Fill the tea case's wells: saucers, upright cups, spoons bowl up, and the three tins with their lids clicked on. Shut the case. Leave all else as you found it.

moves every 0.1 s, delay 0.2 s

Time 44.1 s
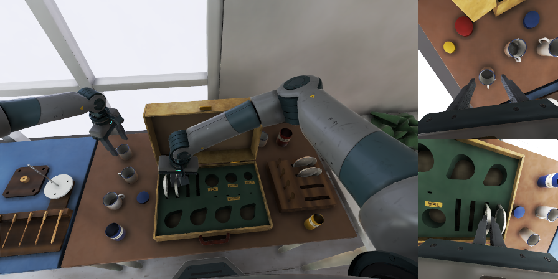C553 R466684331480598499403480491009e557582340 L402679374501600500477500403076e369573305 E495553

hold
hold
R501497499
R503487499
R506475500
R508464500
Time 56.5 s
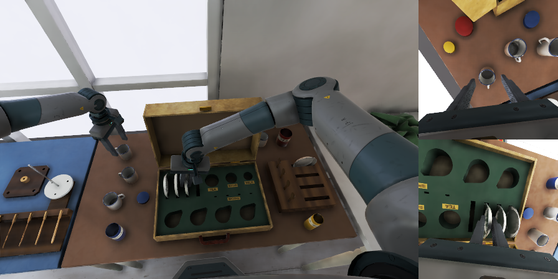C553 R476684332480598498402480492018e566582339 L402680374501600500477500403076e370573305 E495553

R503487499
R506475500
R508463500
R513458501500501500500
R529463504500507500500e530473503
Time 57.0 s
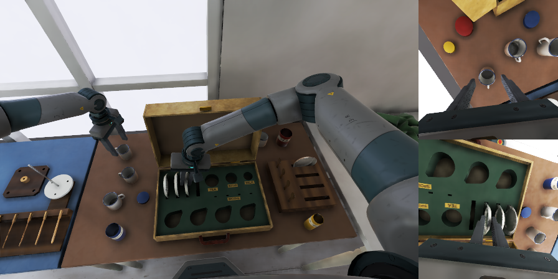C553 R477678332480598498402480492018e568578340 L402680374501600500477500403076e370573305 E495553

R547472507500515500500
R566483511500523500500
R576489513500527500500
R581494513500529500500
R582496514500530499500e575494471
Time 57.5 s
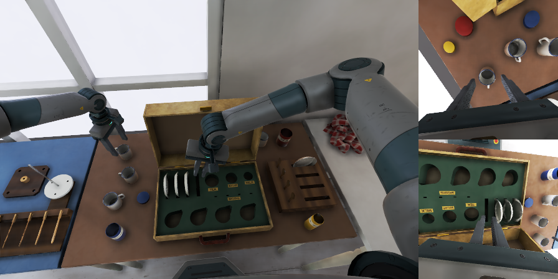C553 R497666336480598503403480514018e590570338 L402679374501600500477500403076e370573305 E495553

R583497514500531499500e571492467
R583497514500531499500
R583497514500530500500
R583497513499530500500
R584496514500530499500e556489454
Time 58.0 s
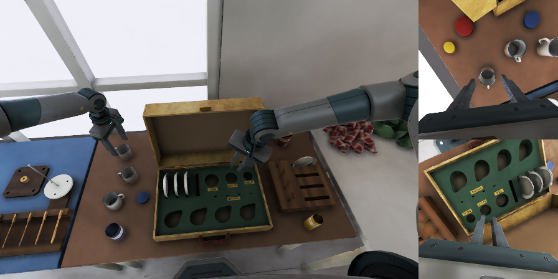C553 R528665342483598510416480551018e615568327 L402679374501600500477500403076e369573305 E495553

R584496514500530499500e550487454
R583496514500531499500e545487454
R583497514500531499500e540490454
R583497514500531499500e536489455
R583497513500530499500e530490458
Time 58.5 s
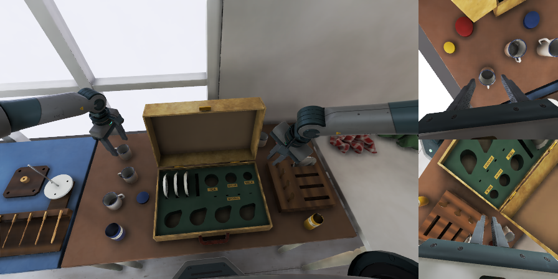C553 R563664348489598516447481583018e639563306 L402679374500600500477500403076e369573305 E495553

R578498512500528500500e523492464
R569501511500525500500
R550506509500518499500
R530509506500511499500
R514510504
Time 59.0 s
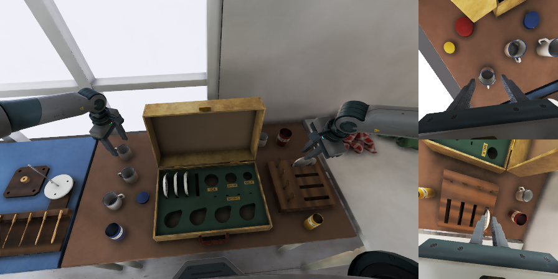C553 R598664354497598518487482597018e653559287 L402679375500600500477500403076e369573306 E495553

R505508502
hold
hold
R499499499500501500500
R499499499
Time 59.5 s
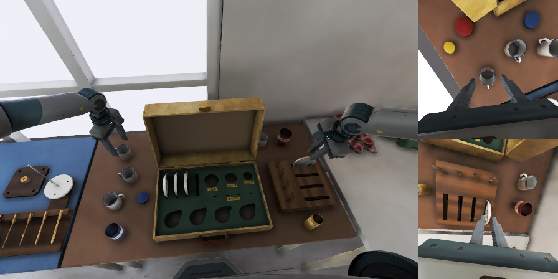C553 R602668355498598518491482598018e653560287 L402679374500600500477500403076e369573305 E495553

hold
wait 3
R498499499
hold
R498499499
hold
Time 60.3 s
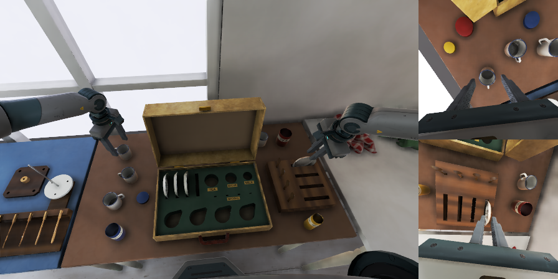C553 R601668355498598518492482598018e653561287 L402679375500600500477500403076e369573305 E495553

hold
R498509501501499500507
R497520504
R497530506
R498533507
